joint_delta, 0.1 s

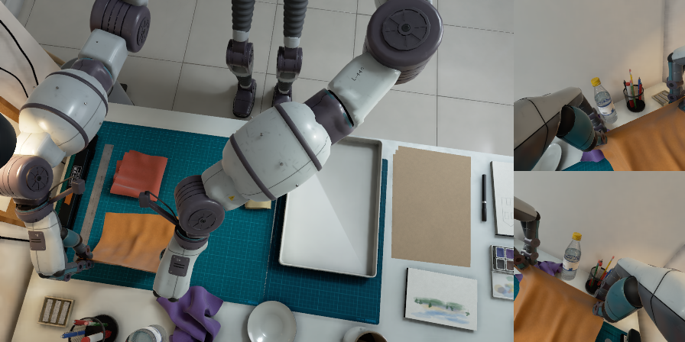R joints 56 14 1 67 27 -67 -5, 922 -309 152, 8 21 -97, 100 3 9, 0, tips 21 48 154, 31 64 155, 6 60 154. L joints 94 11 -100 60 50 -43 74, 931 -107 165, 8 -21 -97, -100 1 -8, 0, tips 23 -47 154, 31 -63 155, 6 -59 154. Torso joints 528. Base. Camera 924 78 1038, -29 -3 -96, -14 99 1

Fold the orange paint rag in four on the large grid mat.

R514498498463501517489500t501518494i499487495m500496498 L492484501459519514470501t499484494i499510497m500502499 B500500500
